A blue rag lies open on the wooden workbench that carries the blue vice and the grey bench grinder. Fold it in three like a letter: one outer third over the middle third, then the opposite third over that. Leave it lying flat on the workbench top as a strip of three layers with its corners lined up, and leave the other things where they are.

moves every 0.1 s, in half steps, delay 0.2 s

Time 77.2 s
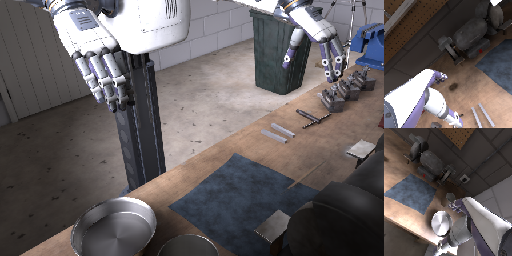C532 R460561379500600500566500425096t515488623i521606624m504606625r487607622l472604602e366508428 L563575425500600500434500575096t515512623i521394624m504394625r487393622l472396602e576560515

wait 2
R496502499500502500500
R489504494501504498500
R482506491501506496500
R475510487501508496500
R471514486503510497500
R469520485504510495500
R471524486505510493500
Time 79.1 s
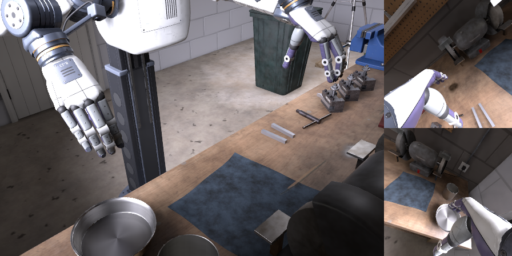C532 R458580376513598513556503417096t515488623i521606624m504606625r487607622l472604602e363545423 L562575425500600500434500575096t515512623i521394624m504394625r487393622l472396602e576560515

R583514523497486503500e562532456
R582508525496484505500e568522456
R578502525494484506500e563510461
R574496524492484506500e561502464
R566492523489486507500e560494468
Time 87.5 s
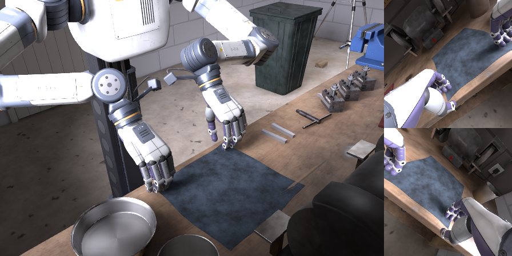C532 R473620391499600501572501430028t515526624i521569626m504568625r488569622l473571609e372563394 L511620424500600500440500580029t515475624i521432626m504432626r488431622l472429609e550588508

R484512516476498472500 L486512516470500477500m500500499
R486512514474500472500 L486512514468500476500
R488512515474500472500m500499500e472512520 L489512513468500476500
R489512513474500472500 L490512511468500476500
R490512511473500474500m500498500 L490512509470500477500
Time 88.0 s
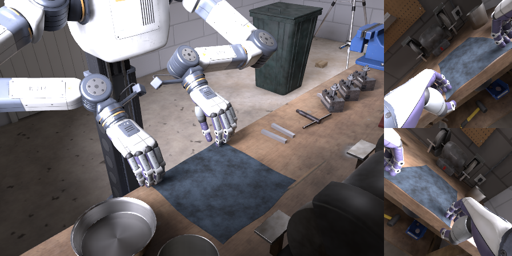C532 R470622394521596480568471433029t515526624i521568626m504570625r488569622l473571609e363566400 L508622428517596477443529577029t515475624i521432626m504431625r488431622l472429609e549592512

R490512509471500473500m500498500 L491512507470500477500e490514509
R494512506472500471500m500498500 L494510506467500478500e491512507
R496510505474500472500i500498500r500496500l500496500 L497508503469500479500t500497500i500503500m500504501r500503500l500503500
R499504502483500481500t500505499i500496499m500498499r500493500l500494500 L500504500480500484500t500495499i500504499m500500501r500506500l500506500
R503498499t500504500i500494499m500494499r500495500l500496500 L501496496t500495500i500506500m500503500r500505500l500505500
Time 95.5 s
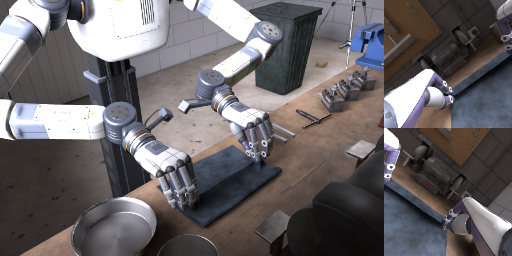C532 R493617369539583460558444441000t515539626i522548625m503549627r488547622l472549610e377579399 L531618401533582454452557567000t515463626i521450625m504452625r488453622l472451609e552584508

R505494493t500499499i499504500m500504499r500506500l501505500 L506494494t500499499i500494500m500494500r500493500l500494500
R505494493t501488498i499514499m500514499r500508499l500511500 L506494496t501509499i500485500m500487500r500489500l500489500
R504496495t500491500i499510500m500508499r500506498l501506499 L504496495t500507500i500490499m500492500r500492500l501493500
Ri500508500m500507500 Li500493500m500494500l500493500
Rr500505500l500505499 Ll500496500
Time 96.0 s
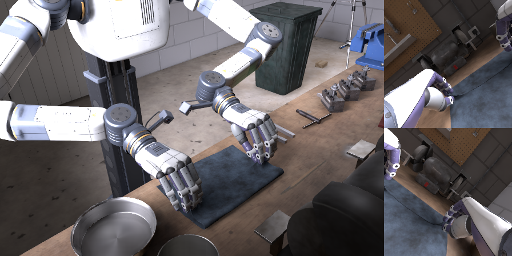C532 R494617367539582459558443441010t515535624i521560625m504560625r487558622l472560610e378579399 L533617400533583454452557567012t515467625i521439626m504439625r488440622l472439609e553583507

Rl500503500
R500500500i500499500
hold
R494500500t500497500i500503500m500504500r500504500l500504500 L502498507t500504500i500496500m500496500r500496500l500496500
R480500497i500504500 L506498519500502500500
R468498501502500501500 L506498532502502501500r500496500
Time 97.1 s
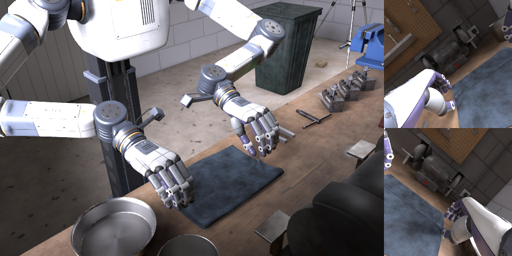C532 R486615371535587465560450438028t515526624i521568625m504568625r487569621l472571609e371573399 L531615409529586459450550571028t515475625i521431626m504432625r487431622l472429609e556582512

R486486535527500526500 L467486520533500522500
R486490533529500527500 L470488519533500522500
R487496531529500527500 L473494518533500522500
R489500530528498529500 L473498516533500522500
R493504527528498529500 L476504513533500522500
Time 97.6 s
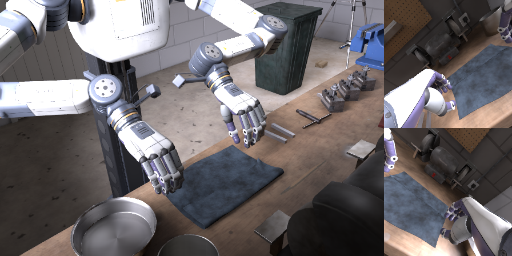C532 R481613380518597483567475430028t515526624i521568625m504568625r487569621l472571609e373566395 L523613415514597480444525579028t515475625i521431626m504432625r487431622l472429609e556578508

R494506523529500527500 L479508512533500522500
R495506520522500521500 L482508509525500519500
R497502509511500512500 Le497492490
hold
hold
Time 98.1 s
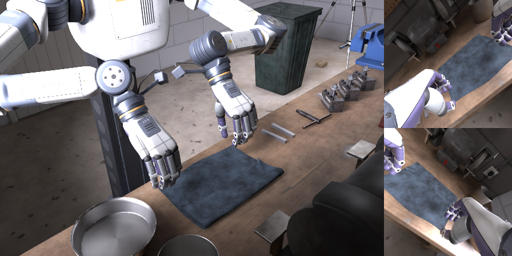C532 R478614386497600504570505429028t515526624i521568625m504568625r487569621l472571609e379565392 L517614419497600504442495582028t515475625i521431626m504432625r487431622l472429609e554577503

hold
R496512505 L496510505
R492520510502500501500 L490518509
R492524510 L490522509502500501500
R496522505 L496520505
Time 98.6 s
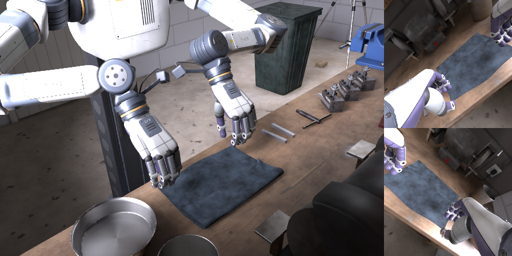C532 R478615387496600504570506429028t515526624i521568625m504568625r487569621l472571609e379565393 L517615419497600505442494582028t515475625i521431626m504432625r487431622l472429609e554577504

R497520501 L499518502
R500516500 L500516500
hold
R497504501 L497502501
R492504506501498498500 L490502509500498500500
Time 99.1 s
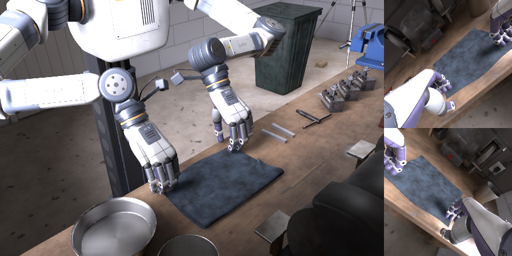C532 R477620388496600504570506429027t515526624i521568625m504568625r487569621l472571609e379567393 L516620420497600505442494581028t515475625i521432626m504432625r487431622l472429609e554579504

R483504513 L479502516498498499500
R476504521497496497500 L472504524495496496500
R472506526492496493500 L469504527492496493500
R475508523484498484500 L474508527482498485500
R478510522477500475500 L479510522473500480500i500501499
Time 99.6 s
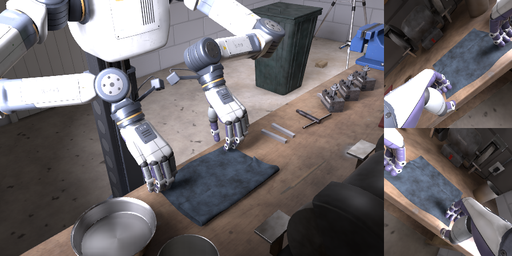C532 R473620391499600502572502430028t515526624i521568625m504568625r487569621l472571609e373566395 L511620424499600502440498580028t515475625i521431626m504432625r487431622l472429609e553581505

R481512519472500471500 L484512520468500476500e500516517
R483512519472500471500 L485512518468500476500
R486514516472500471500 L488512517466500475500
R488514515473500469500e471514524 L488512515466500475500i500500501
R489514513471500469500e475516523 L489512513466500475500
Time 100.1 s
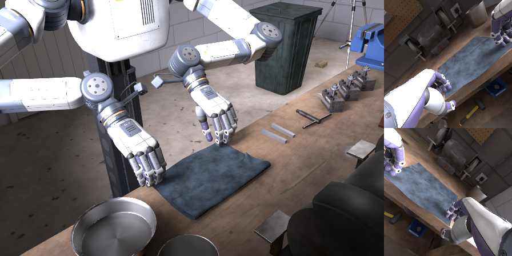C532 R470622395521596480569471433028t515526624i521568625m504570625r487569621l472571609e363568401 L508622428517596477443529577028t515475625i521432625m504431625r487431622l472429609e552585509

R490514511471500469500m501498500 L490512509467500474500
R493512508471500469500m501497500 L494512506467500474500
R495510507474500472500t500502500i500497500m500494500r500497500l500497500 L497510503468500476500t500499500i500501500r500504500l500504500e487516500
R501504504481500481500t501506499i500498499m500498499r500495500l500495500 L499504502478500484500t501494499i500504499m500502499r500507500l500506500
R503498499t500505500i500496500m499494499r500496500 L503496497t500494500i500506500m500505500r500505500l500505500
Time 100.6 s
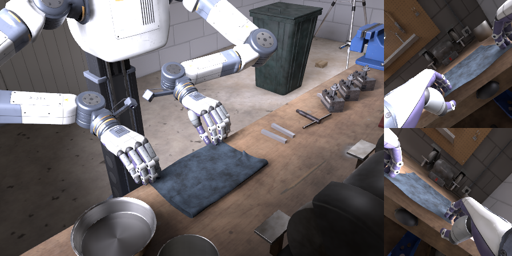C532 R469623396542582460558442443028t515526624i521568625m505570626r487569621l472571609e358573407 L506623429535582454451558566028t515475625i521432626m504431626r487431622l472429609e549591510

R504494495t500502500i500499500m500498499r500495500l500495500 L504494495t500495500m500505500
R506492496t500504499i500498500m500498500 L505494493t500497500i500505500m500504500r500504500l500504500
R505492498t500504500i500496500m500495500r500496500l500496500 L504494495t500496500m500505500
R504492495m500495500r500495500l500495500 L504492495t500497499i500503499m500501500r500506500l500506500
R504492495i500496500m500495500r500495500 L503492497t501493498i500504499m500502499
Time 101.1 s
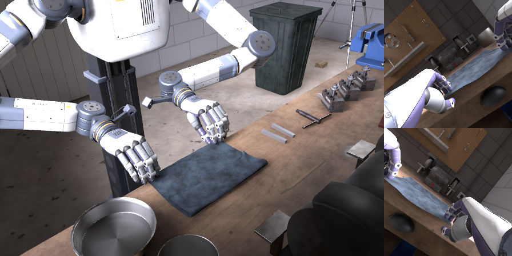C532 R470622395546577455555436447017t515532624i521564625m504564625r487562621l472563609e358574407 L507622428539576448455565561015t515468624i521440625m504437625r487439622l472437609e549590510

R503492497t500503500i500495500m500495500r500495500l500494500 L503492497t500496500i500504500m500505500r500506500l500506500
R503494497t500504500m500495500r500495500l501494500 L501494496t500498501m500505500r500506500l500506500
R503494497t500504500i500496500m500495500r500495500l501494500 L501494496t499499501i500503500r500506500l501506500
Rt500504500i500495500m500495500r500495500l501494500 Lt500497500i500504500m500505500r500506499l501506500
Rt500504500i500495500m500495500r500495500l500494500 Lt500495500i500504500m500505500r500506499l501505500
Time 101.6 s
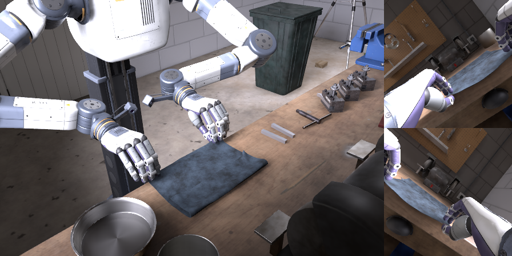C532 R470621395546577455555436447006t515537624i521558625m504557625r487555622l472556609e358574406 L508621428539576448454564561005t515463624i521444625m504443625r487447622l472445610e549590510

Rt500504500i500495500m500495500r500495500 Li500504500m500505500
Rt500504500i500495500m500495500r500496500 Lt500496500i500505500m500505500r500502500
R500494500502500501500t500505500i500494499m500495500 L503494499501500503500t500494500i500506499m500505500
R501488496505500504500t500507499i500493498 L503488497505500504500t500493500i500507499m500505500
R505482493506500506500t500506499i500496499m500498499 L505480493507500505500t500494499i499504498m500502499
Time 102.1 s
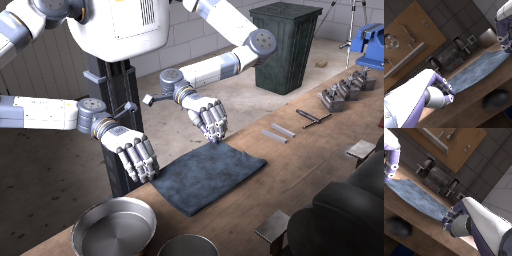C532 R471620394546577455555436446000t515539625i521553626m504550626r487548622l472549609e358574406 L508620427539576448454564561000t515461625i522447626m504449626r487453621l473451610e550589510

R507478492506500506500t501508497i499494498m500497498 L507478492509500505500t500491497i499507498m500503499
R510474489508500507500t501513495i499492497m501495497 L510476489508500507500t501484495i498510497m500505498e511478493
R510474489507500509500t501516494i499490496 L510476489508500507500t501481494i499511496m501506498
R509482493i499491497 L507482492
hold
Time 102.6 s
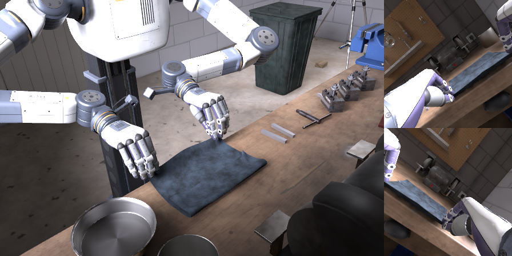C532 R472616393542581460558442443000t515539625i521551626m504549626r487547622l472549609e359570404 L509616426535581453451558565000t515460626i521449626m503452626r487453621l473451610e552585508

R500500500t501515495 Lt502481494
hold
hold
hold
R511484487509500510500 L511486487512500508500
R520468473521502520500 L523470472524500517500
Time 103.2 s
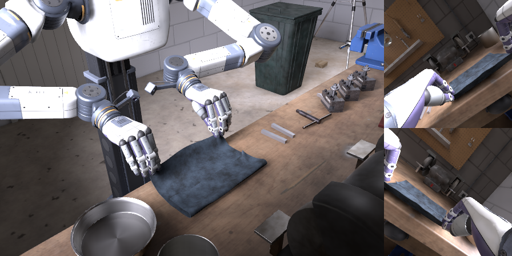C532 R473614392541582461559443442000t515540625i521550626m504549626r487547622l472549609e360570404 L510614425534582454451557566000t515460626i523449626m505452626r487453621l473451610e552585508

R530458464527502526500 L533460461530502523500
R532464463527500526500 L535464461532502524500e519454483
R534466463527500526500 L535466459532502524500e516452480
R533470461528500529500 L534468457532502524500
R533478461530502530500e570478465 L534476457532502524500m500505497
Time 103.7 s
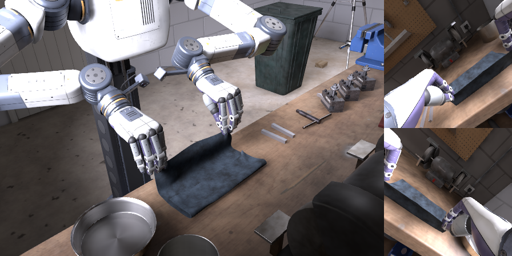C532 R478607385523595477567468433000t515540625i521551626m504550626r487547622l472549609e368565397 L516607418519595475444531577000t515460626i523449626m505452626r487453621l473451610e556576505

R535488459528502529500 L536488458532502524500
R535500459529502527500 L536500458533502522500
R535512461529502527500 L536512458531502521500
R532520463529502527500 L534518459531502521500
R532524464528500529500 L531524460530502523500
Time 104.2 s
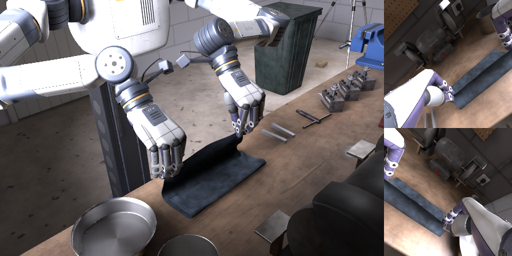C532 R487605375497600504570505428000t515540625i521551626m504550626r487547622l472549609e385562390 L525606407497600504443495582000t515460626i523449626m504452626r487453621l473451610e554569498

R528528468527500526500 L530528464530500523500
R528532469527502526500 L526534467533500522500
R524536473527502526500 L525536471533500522500
R521538476527500526500 L522538474531502521500
R518538479525500526500 L518538479529500521500
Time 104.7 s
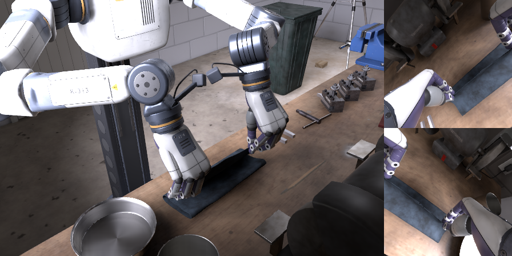C532 R492612369477594525565534432000t515540625i521551626m504550626r487547622l472549609e405563388 L530612401480594528447465577000t515460626i523449626m504452626r487453621l473451610e546566487

R514532484522500522500 L514534484526500518500i498510496e446472447
R507518492514500515500t501510496i499495498m500498498r500503500l500503500 L506518494518500510500t501487496i498506498m500501498r500497500l499498500e467472467
R498506499506500506500t500503498i500500499m500502499r500506500l499506500 Lt501494498i498502499m500499499r500496500l499496500e491478488
R494496504t500493499i500511501m500512500r500512500l500513500 L498496506t501507498i499491500m500488500r500487500l499485501
R494494506t500497500i500505500m500506500r500508500l500506500 L497494508t501500498i499498499m500496499r500496500l500495500
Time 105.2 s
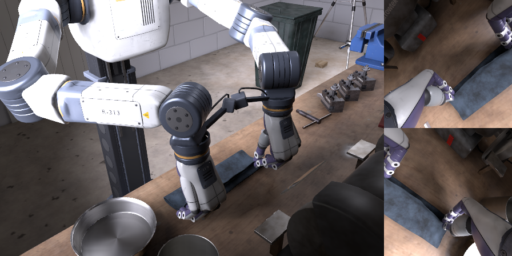C532 R494617367463584539559554439000t515540624i521552626m504551626r487551622l472552609e419563389 L532617398470584545453446570000t514460626i521449626m504450626r487450621l472448610e536561477

R494494504t501488500i500513499m500513500r500511500l500511500 L497496508t501511498i499486498m500486499r501491500l501488499
R496496505t500492500i500507499m500507499r500508500l500507500 L498498506i500489499r500491500l500492499
R497498503l500507500 Lt500509500i500491500m500492500l501494499
Rl501504500 Ll500497500
hold
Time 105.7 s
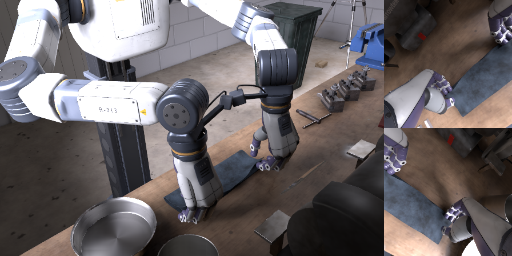C532 R493616368463585539559553439020t515529624i521564625m504564625r487564622l472566609e417563389 L532616399470584544453446570020t515470624i521435625m504436625r487436621l472434609e538561478

Ll500499500
L500500500
R506500496t500495500i500505500m500505500r500505500l500505500 L504498495t500504500i500495500m500495500r500495500l500494500
R513498488 L511496487
R520492479498500499500 L518492479498498499500t500504500e484478486
R522488474496502499500 L521488476495498496500l500499500e489468483
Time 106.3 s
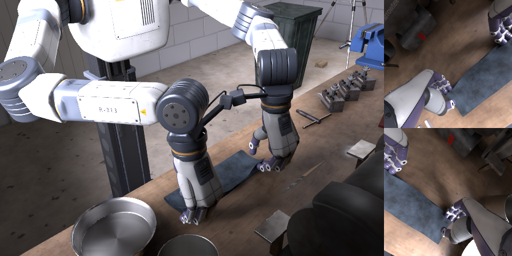C532 R494616367463585539559553439027t515526624i521568625m504568625r487568622l473570610e419563389 L533616398470584544452446570027t515474624i521432625m504432625r487432621l472429609e537560477

R522476474492502493500 L524474474490498492500e502462494
R519464477486500486500 L521462478483500488500e521468507
R512448483479500480500 L516448484476500483500e543474528
R505440493474500476500 L506440496472500482500e558478541
R499434502474500476500 L499434504471500481500e560474547
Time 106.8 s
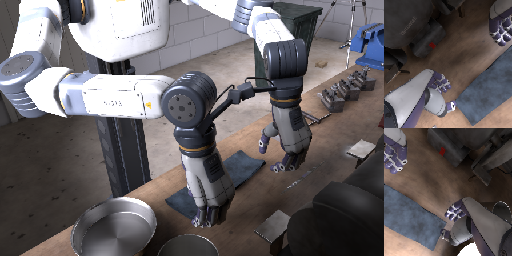C532 R499608361472591530563541434030t515524624i521569625m504569625r487570622l473572609e420560389 L538608392478592533448460575030t515475624i521430625m504431625r487430621l472428609e540553477

R495432507474500476500 L495432507471500481500e554474546
R492432510476500477500e441480492 L495434509472500482500
R490436509478500478500 L492436510474500482500
R491450507483500483500 L492450510481500487500
R496474505 L494472504
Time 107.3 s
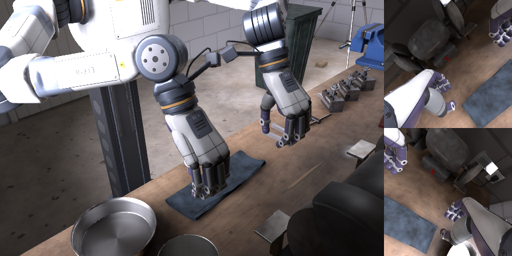C532 R498592362491599509568513428030t515524624i521569625m504569625r487570622l473572609e406556386 L537592393493599510443487582030t515475624i521430625m504431625r487430621l472428609e552547488

L500492500
L501502498500500500500
hold
hold
hold
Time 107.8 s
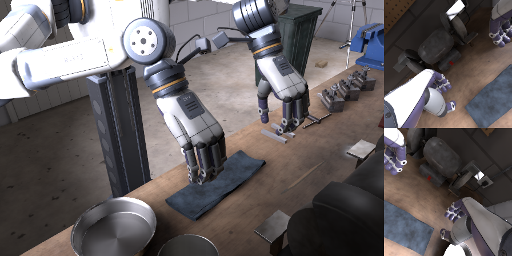C532 R498591362493599507568510428030t515524624i521569625m504569625r487570622l473572609e403555386 L537590394494600508443490582030t515475624i521430625m504431625r487430621l472428609e553546489

hold
hold
hold
hold
hold
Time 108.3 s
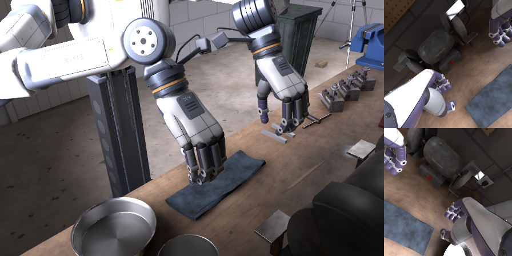C532 R498591362493599507568510428030t515524624i521569625m504569625r487570622l473572609e403555386 L537590394494600508443490582030t515475624i521430625m504431625r487430621l472428609e553546489

hold
hold
hold
hold
hold
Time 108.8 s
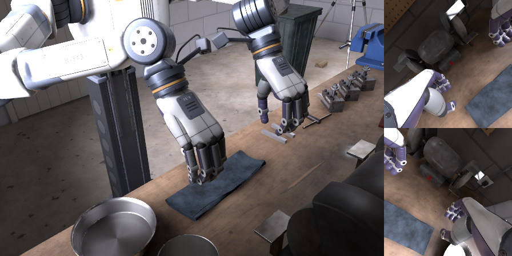C532 R498591362493599507568510428030t515524624i521569625m504569625r487570622l473572609e403555386 L537590394494600508443490582030t515475624i521430625m504431625r487430621l472428609e553546489

hold
hold
hold
hold
hold
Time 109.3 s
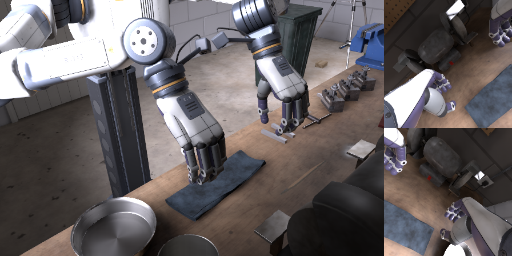C532 R498590362493599507568510428030t515524624i521569625m504569625r487570622l473572609e403555386 L537590394494600508443490582030t515475624i521430625m504431625r487430621l472428609e553546489

done
